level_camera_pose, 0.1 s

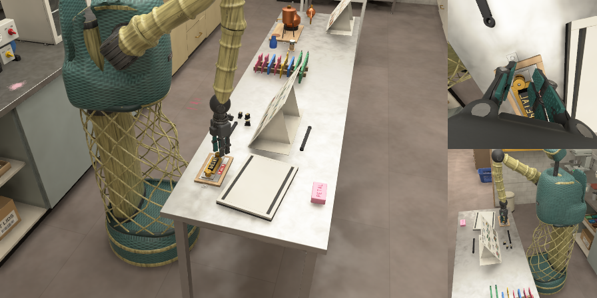R -20 1087 1459, 1 100 1, 60 0 -80, 35. Base. Camera 1149, 0 60 80, 100 1 0
R495772615501600501560500420035 B500500500

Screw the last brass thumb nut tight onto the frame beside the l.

R495765615501600501560500420075
